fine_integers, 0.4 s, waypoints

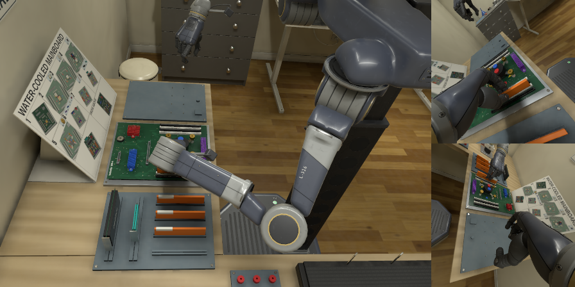R 382 -305 162, 0 0 -100, 50 87 0, 32, tips 15 15 109, 16 80 109, 6 44 74, -10 40 66, -21 39 60. L 414 102 48, -6 -6 -100, 1 100 -7, 0, tips 16 -42 124, 23 -57 125, 7 -56 125, -10 -43 56, -22 -42 51. Base. Camera 424 746 825, -12 -69 -72, -99 6 10
38164,-30544,16219,8082,30337,26,3177,1534,1491,10853,1571,7963,10885,649,4373,7388,-984,4011,6577,-2096,3938,5985,41373,10247,4771,-262,-30758,1003,0,1565,-4236,12359,2299,-5650,12492,694,-5616,12486,-984,-4273,5593,-2197,-4195,5129,0,0,0

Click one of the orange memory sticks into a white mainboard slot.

38323,-30498,16191,8087,30356,5,3200,1526,1471,10857,1572,7978,10889,647,4373,7398,-996,4017,6585,-2072,3941,5997,41385,10447,4171,-174,-30727,1228,0,2506,-9260,8395,1776,-2831,10891,335,-2857,10693,-1006,-4212,5650,-2163,-4195,5130,10,-10,-4
